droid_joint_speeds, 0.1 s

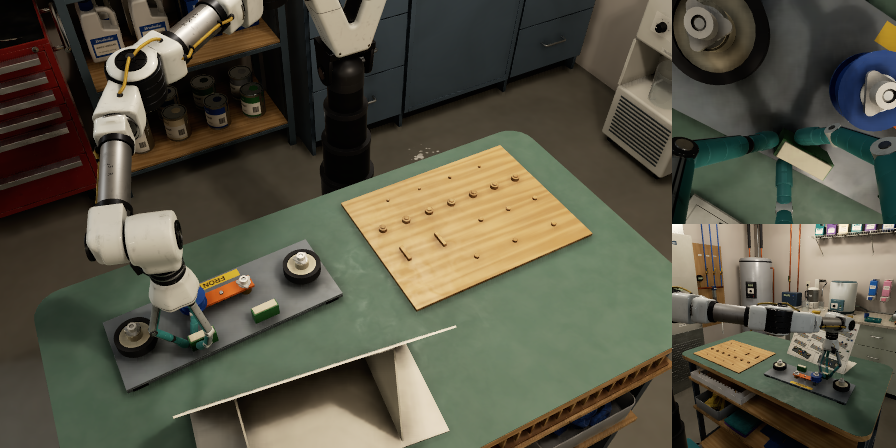R joints 80 65 -89 48 -87 81 71, 560 -616 39, 0 1 -100, -3 100 1, 18, tips 0 -12 199, 15 9 199, -15 9 199. Torso joints 398. Base. Camera 1289 -651 1066, -62 29 -73, 45 89 -2

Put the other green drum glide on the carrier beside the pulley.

[0.00, 0.00, 0.00, 0.00, 0.00, 0.00, 0.00, 0.87, 0.000, 0.000, 0.000, 0.022, 0.003, 0.002, 0.000, 0.000, 0.000, 0.000, 0.000, 0.000, 0.00]
